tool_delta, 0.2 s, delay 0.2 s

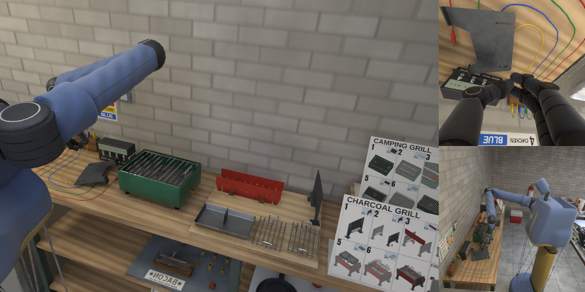R -661 762 1343, -5 91 41, -100 -5 -1, 0, tips 0 -7 174, 15 6 177, -15 6 177. Base. Camera 932, 3 48 88, 100 -5 0

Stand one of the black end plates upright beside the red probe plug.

R515482531509520499603t500441504i500554503m500554503 B500500500
